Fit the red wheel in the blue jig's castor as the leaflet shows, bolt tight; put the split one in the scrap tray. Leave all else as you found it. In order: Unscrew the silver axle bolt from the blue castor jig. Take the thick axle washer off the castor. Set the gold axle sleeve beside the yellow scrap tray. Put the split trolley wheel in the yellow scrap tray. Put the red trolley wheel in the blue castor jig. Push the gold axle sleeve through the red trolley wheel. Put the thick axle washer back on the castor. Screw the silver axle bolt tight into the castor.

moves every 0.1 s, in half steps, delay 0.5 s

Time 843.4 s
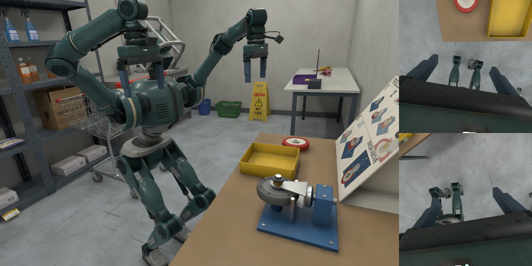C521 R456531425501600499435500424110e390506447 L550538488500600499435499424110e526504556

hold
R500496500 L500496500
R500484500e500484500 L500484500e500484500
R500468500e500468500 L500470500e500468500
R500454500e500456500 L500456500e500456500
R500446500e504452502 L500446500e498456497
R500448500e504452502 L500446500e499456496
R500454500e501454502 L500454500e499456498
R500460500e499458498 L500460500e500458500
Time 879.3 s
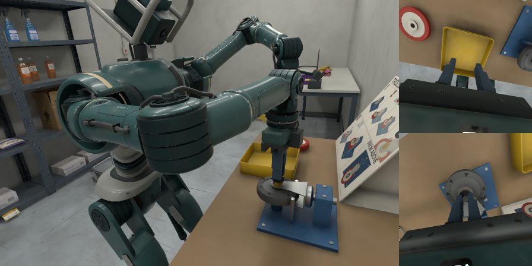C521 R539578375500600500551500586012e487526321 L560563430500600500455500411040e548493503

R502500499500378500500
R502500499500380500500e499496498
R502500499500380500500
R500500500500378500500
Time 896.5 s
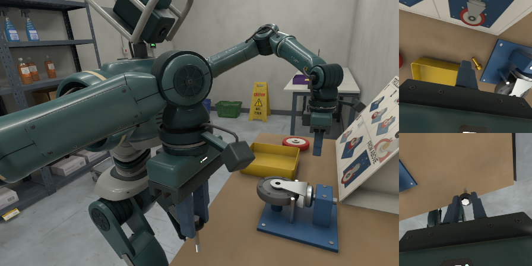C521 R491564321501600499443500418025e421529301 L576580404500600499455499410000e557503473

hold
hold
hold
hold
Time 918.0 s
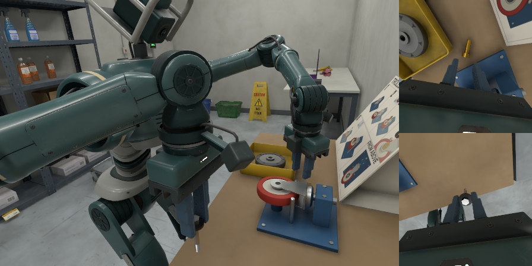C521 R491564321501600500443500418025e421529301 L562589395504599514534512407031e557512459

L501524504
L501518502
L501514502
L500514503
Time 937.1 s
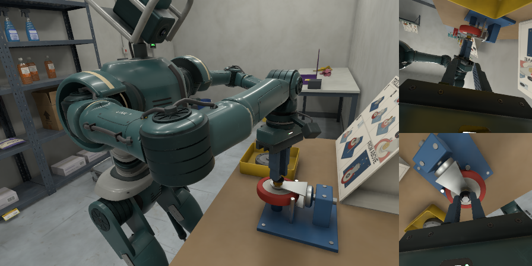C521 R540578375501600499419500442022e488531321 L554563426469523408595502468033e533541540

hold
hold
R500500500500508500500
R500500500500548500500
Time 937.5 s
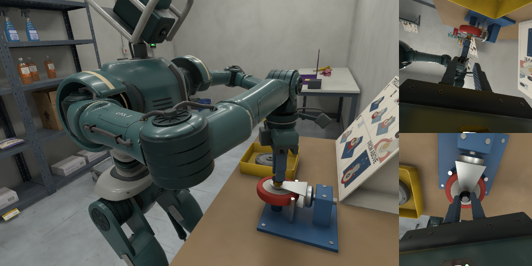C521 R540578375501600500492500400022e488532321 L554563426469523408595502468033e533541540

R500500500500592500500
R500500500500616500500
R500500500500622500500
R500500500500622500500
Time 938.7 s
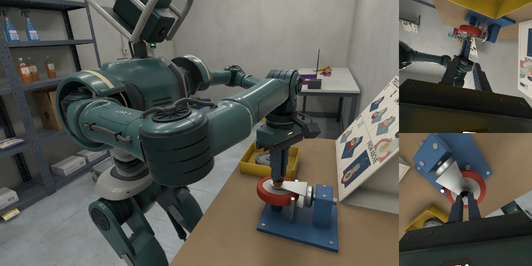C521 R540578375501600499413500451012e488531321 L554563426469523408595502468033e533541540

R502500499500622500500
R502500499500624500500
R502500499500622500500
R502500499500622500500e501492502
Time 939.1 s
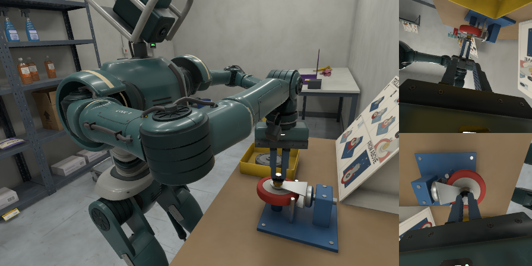C521 R539578375500600499407501536012e488530321 L554563426469523408595502468033e533541540

R502500499500622500500
R502500499500622500500
R502500499500622500500
R502500499500622500500
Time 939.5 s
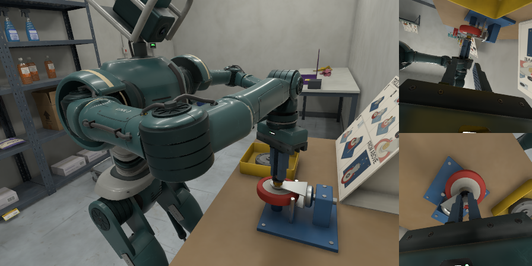C521 R539578375500600499467501594012e488529321 L554563426469523408595502468033e533541540

R502500499500622500500e497486500
R502500499500622500500
R502500499498614501500
R502500499500574500500
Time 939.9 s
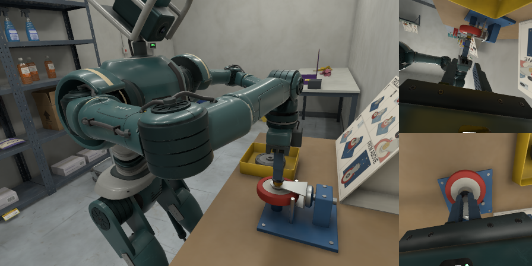C521 R539578375500600500551500586012e488528321 L554563426469523408595502468033e533540540

hold
hold
R502500499500500500500
R502500499500500500510
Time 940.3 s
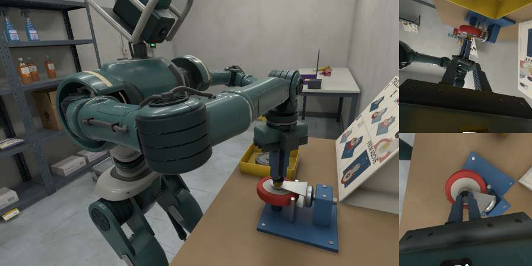C521 R539579375500600500599500516012e487527321 L554563426469523408595502468033e533542540

hold
hold
hold
R498500501500492500500
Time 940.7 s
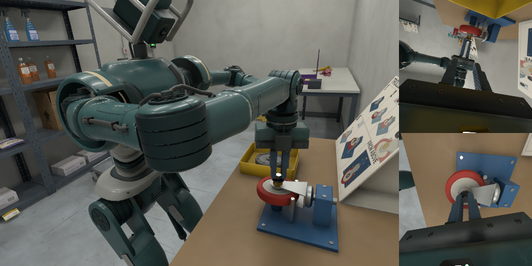C521 R540579375500600500599500483012e487526321 L554563426469523408595502468033e533541540

R500500500500450500500
R500500500500406500500
R500500500500384500500
R500500500500380500500
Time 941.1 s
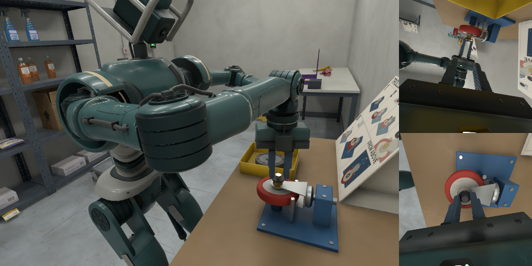C521 R540578375500600500599500483022e487526321 L554563426469523408595502468033e533541540

R500500500500378500500
R500500500500378500500
R500500500500378500500
R500500500500378500500
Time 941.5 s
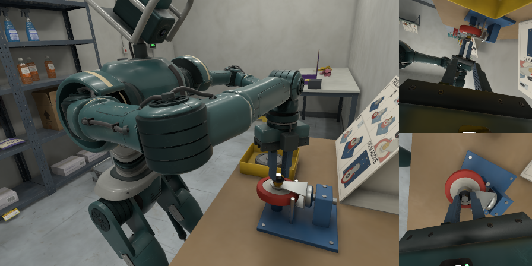C521 R540578375500600500599500517022e487527321 L554563426469523408595502468033e533541540

R500500500500380500500
R500500500502376499500
R500500500502380499500
R499500498500378500500
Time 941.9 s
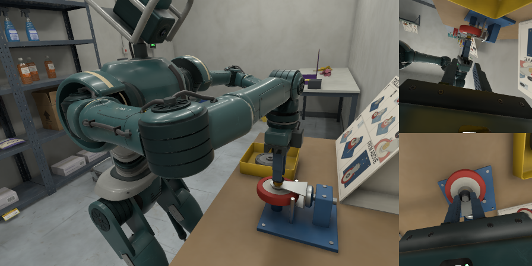C521 R540578375500600500541500591022e488528321 L554563426469523408595502468033e533541540

R499502498500378500500
R500502500500376500500e500498500
R500500500500380500500
R500498500500378500500
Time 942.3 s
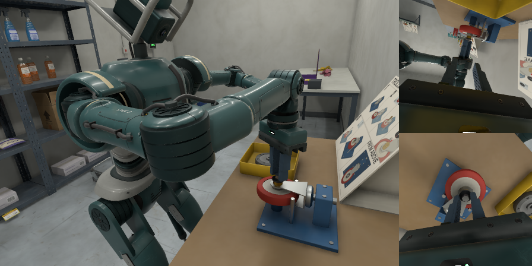C521 R540578375500600499467501594022e488529322 L554563426469523408595502468033e533541540

R500500500500380500500
R500500500500380500500
R500500500500378500500
R500500500500378500500
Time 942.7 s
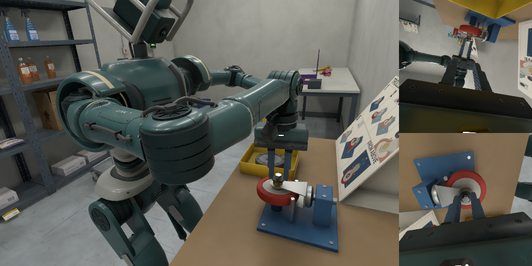C521 R540579375500600499403501524022e488530321 L554563426469523408595502468033e533541540

R500500500500378500500
R500500500500378500500
R500500500500378500500
R500500500500388500478
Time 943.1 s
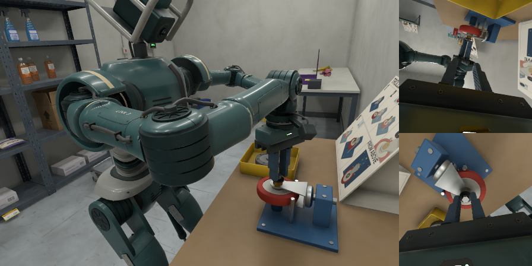C521 R540579375501600499413500452022e488531321 L554563426469523408595502468033e533541540

R500500500500428500500
hold
R500500500500496500500
R500500500500508500500
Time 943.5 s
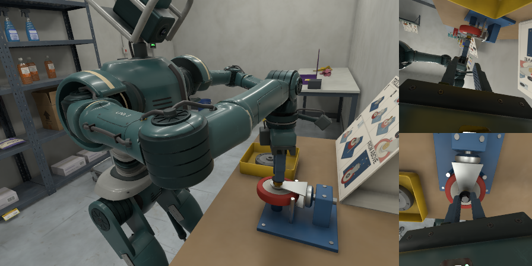C521 R540579375501600500493500400022e487531321 L554563426469523408595502468033e533541540

R500500500500548500500
R500502500498594501500
R500502500498616501500e501492502
R502500499500620500500
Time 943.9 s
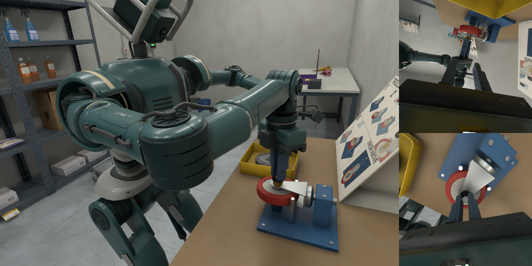C521 R540579375501600500535500406012e487532321 L554563426469523408595502468033e533541540

R502500499500622500500
R502500499500622500500
R500500500500622500500
R500500500500622500500
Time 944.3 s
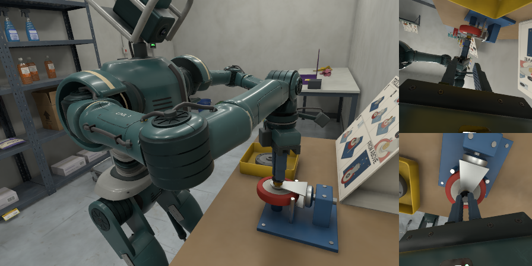C521 R540579375501600500492500400012e487532321 L554563426469523408595502468033e533541540

R500500500500620500500
R502500499500622500500
R502500499500622500500e502490503
R502500499500624500500
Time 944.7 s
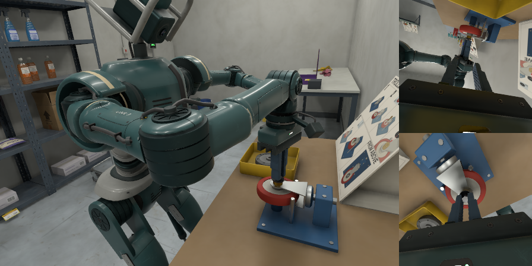C521 R539579375501600499418500442012e488531321 L554563426469523408595502468033e533541540

R502500499500620500500
R502500499500622500500
R502500499500622500500
R502500499500622500500
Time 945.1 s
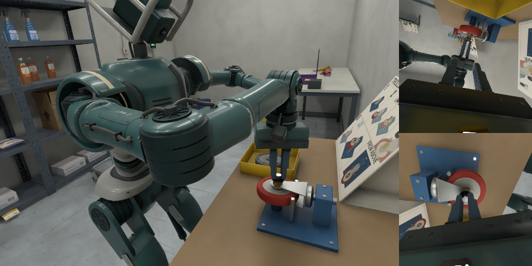C521 R539579375501600499401501514012e488531321 L554563426469523408595502468033e533541540

R502500499500622500500
R502500499500622500500
R502500499501622502500
R502500499501624502500e501492502
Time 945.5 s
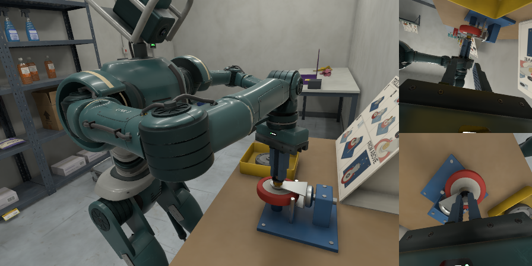C521 R539579375500600499457501590012e488529321 L554563426469523408595502468033e533541540

R502500499498622501500
R502500499498622501500
R502500499498620501500
R502500499500614500500
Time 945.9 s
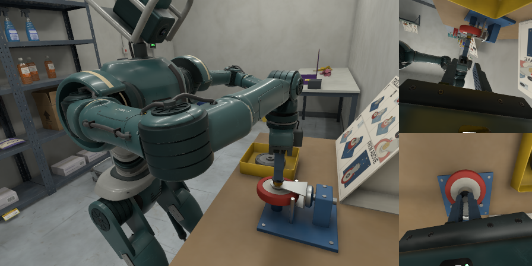C521 R539579375500600500541500591012e488529321 L554563426469523408595502468033e533541540

R502500499500574500500
hold
hold
R502500499500500500500
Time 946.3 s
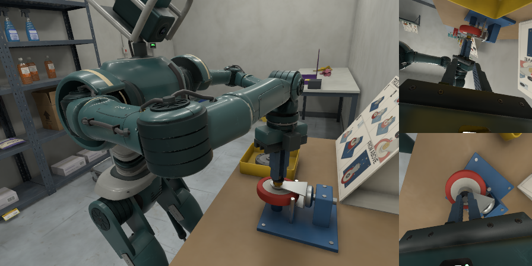C521 R539579375500600501596500527012e487528321 L554563426469523408595502468033e533541540

R502500499500500500510
hold
hold
hold
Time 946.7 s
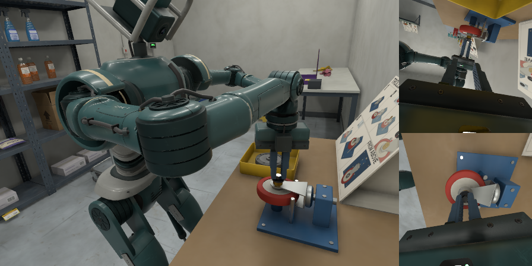C521 R539579375500600501599500484012e487528321 L554563426469523408595502468033e533541540

R498500501500492500500
R498500501500452500500
R500500500500406500500
R500500500500382500500
R500500500500380500500
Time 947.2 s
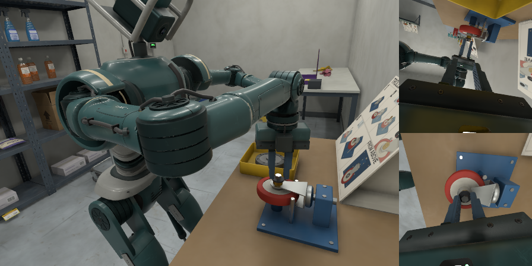C521 R540579375500600501599500483022e487527321 L554563426469523408595502468033e533541540

R500500500500380500500
R500500500502378499500e501500502
R500500500502380499500
R500500500500378500500
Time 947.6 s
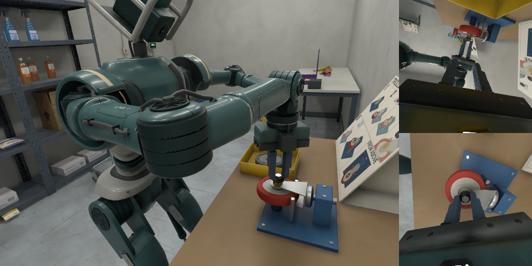C521 R540579375500600501599500517022e487528321 L554563426469523408595502468033e533541540

R500500500500380500500
R500500500502378499500
R499500498502378499500
R500500500500380500500
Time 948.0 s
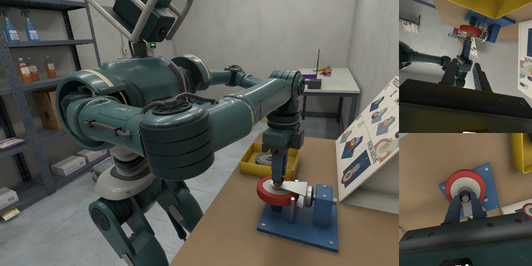C521 R540579375499600500551500586022e488529321 L554563426469523408595502468033e533541540

R500502500500378500500
R500500500500378500500
R500500500502380499500
R500500500502378499500
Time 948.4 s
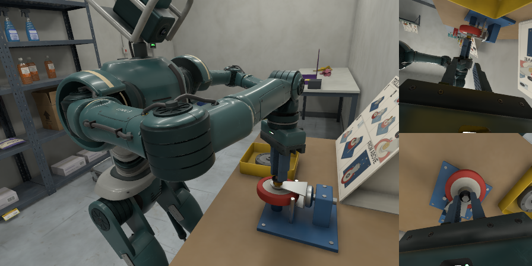C521 R540579375499600499467500594022e488530321 L554563426469523408595502468033e533541540

R500500500500378500500
R500500500500378500500e501496502
R500500500500378500500
R500500500500376500500
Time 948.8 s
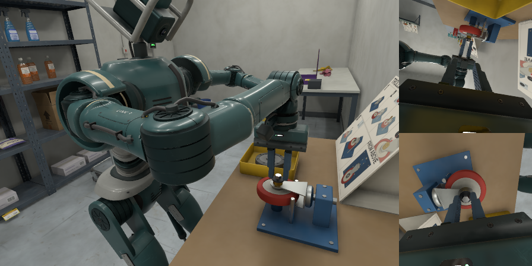C521 R540579375500600499411500545022e488531321 L554563426469523408595502468033e533541540

R500500500500378500500
R500500500500378500500
R500500500500378500500
R500500500500386500478
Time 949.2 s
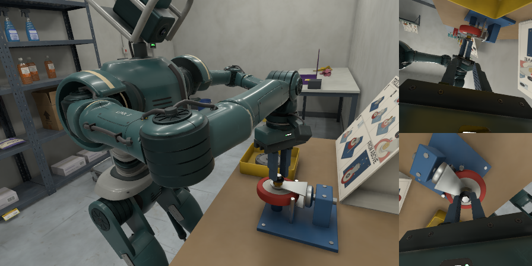C521 R540579375501600499413500452022e488531321 L554563426469523408595502468033e533541540

R500500500500426500500
hold
R500500500500496500500
R500500500500508500500
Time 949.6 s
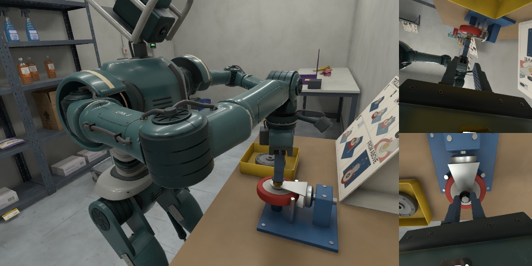C521 R540579375501600500481500402022e487531321 L554563426469523408595502468033e533541540

R500500500500548500500
R500500500500592500500
R500500500500616500500
R500500500500622500500e501494502
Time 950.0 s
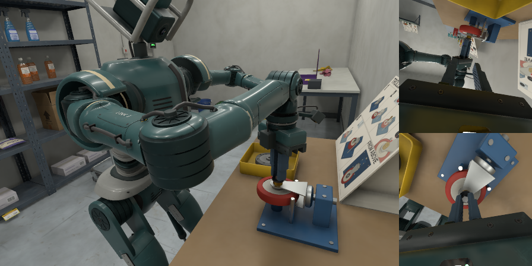C521 R540579375501600500535500406012e487532321 L554563426469523408595502468033e533541540

R500500500500622500500
R500500500500620500500
R500500500500620500500
R500500500500622500500
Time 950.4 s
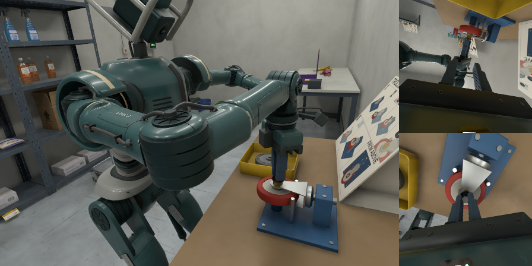C521 R540579375501600500513500401012e487532321 L554563426469523408595502468033e533541540

R500500500500624500500e502492503
R500500500501622502500
R500500500501622502500
R500500500498622501500
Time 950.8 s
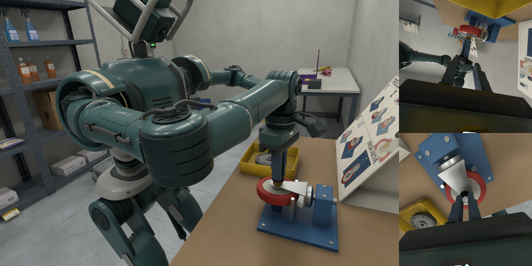C521 R540579375501600499425501433012e487531321 L554563426469523408595502468033e533541540

R502500499498622501500
R502500499500622500500
R502500499500620500500
R502500499500622500500
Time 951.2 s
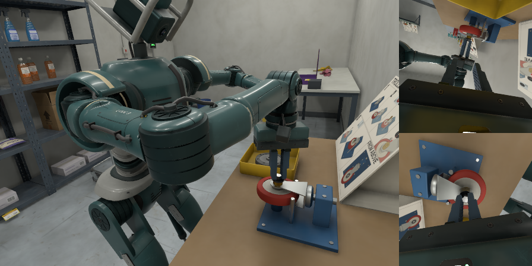C521 R539579375501600499401501515012e488530321 L554563426469523408595502468033e533541540

R502500499500622500500e501492502
R502500499500622500500
R502500499498620501500
R502500499498622501500
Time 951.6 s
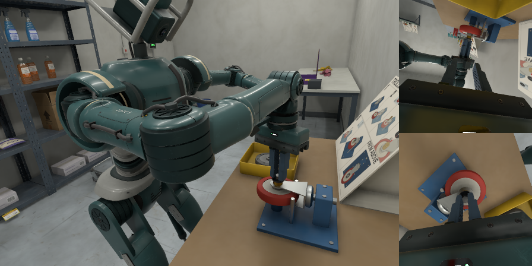C521 R539579375500600499447500585012e488530321 L554563426469523408595502468033e533541540

R502500499498622501500
R502500499500622500500
R502500499498622501500e496486498
R502500499498614501500
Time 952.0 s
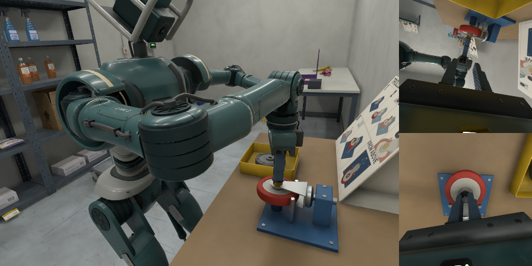C521 R539579375500600500531500595012e488529321 L554563426469523408595502468033e533541540

R502500499498572501500
R502500499500528500500
hold
hold
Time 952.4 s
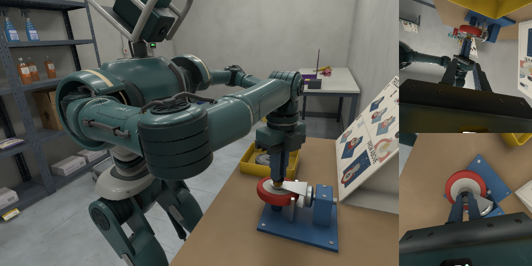C521 R539579375500600501588500547012e487529321 L554563426469523408595502468033e533541540

R502500499500500500510
hold
hold
hold
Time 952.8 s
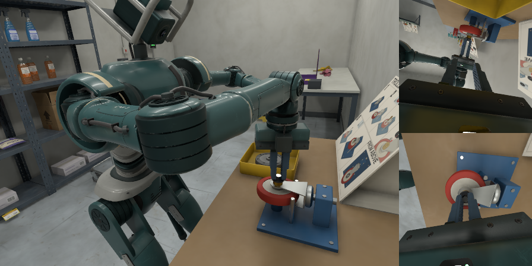C521 R539579375500600501599500484012e487527321 L554563426469523408595502468033e533542540

R498500501500492500500
R500500500500452500500
R500500500500406500500
R500500500500382500500
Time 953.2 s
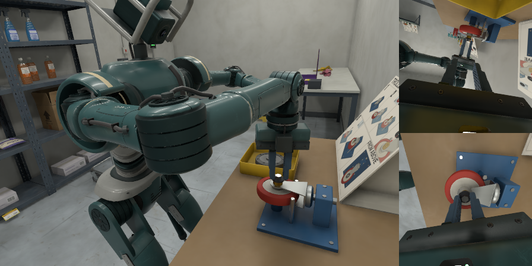C521 R540579375500600501599500483022e487527321 L554563426469523408595502468033e533542540

R498500501500378500500
R500500500502378499500
R500500500502380499500
R499500498502378499500
